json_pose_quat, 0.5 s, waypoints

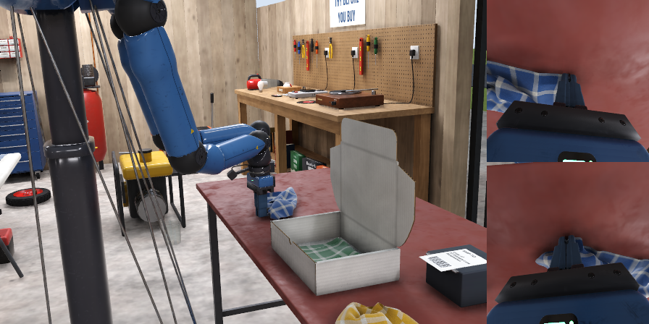R 418 54 15, 0 0 -100, -14 99 0, 5. L 484 253 14, 0 0 -100, 22 97 0, 3. Base. Camera -22 -1409 527, 25 94 -22, 96 -27 -5
{"right": {"position": [0.418, 0.054, 0.015], "rotation": [0.002, -0.071, 0.997, 0.000], "gripper": 0.005}, "left": {"position": [0.484, 0.253, 0.014], "rotation": [0.002, 0.112, 0.994, 0.001], "gripper": 0.003}, "base": [0.000, 0.000, 0.000]}

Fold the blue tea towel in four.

{"right": {"position": [0.428, 0.052, 0.045], "rotation": [0.013, -0.031, 0.999, 0.006], "gripper": 0.007}, "left": {"position": [0.498, 0.249, 0.044], "rotation": [0.015, 0.131, 0.991, 0.002], "gripper": 0.002}}
